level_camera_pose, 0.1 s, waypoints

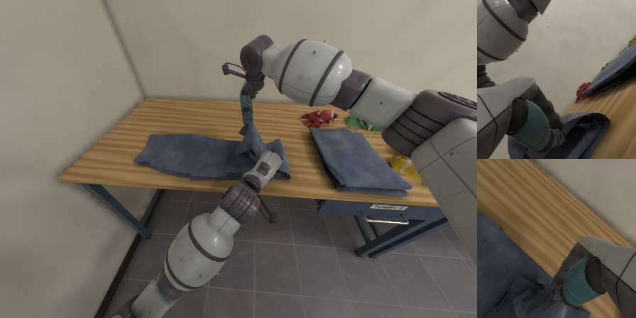R 34 366 594, 1 94 -34, -4 34 94, 0, tips 19 52 153, 26 64 154, 3 61 155. L 122 452 418, 21 69 69, -47 69 -55, 0, tips 20 -46 154, 29 -63 155, 4 -60 154. Base. Head 5 45. Camera 1326, 0 71 71, 100 0 0
R509591399501594466496534594000t500500500i500500500m500500500 L530613355521569569453569445000t500500500i500500500m500500500 B500500500 E500500

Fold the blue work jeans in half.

R511586399502594467494533594000t505530487i503481491m503489494 L531613354521570569452568445001t505469487i500522490m502509495
